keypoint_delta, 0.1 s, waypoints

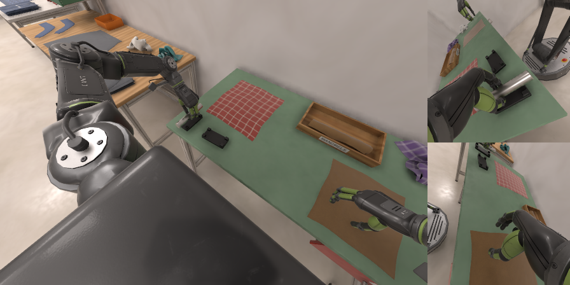R 396 474 51, 0 100 1, -37 -1 93, 56, tips 15 11 124, 24 82 125, 6 82 125, -10 40 66, -22 39 60. L -119 527 492, 0 100 0, -78 0 63, 20, tips 15 -33 124, 23 -68 125, 6 -68 125, -11 -42 56, -22 -42 51. Base. Head 40 58. Camera 1427, 0 85 53, 100 0 0

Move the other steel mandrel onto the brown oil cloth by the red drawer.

R500500500499500504503500495t500500500i500500500m500500500r500500500l500500500 L501497500510500490488500508t503473489i498516495m500512495r500500500l501500500 B500500500 E498500
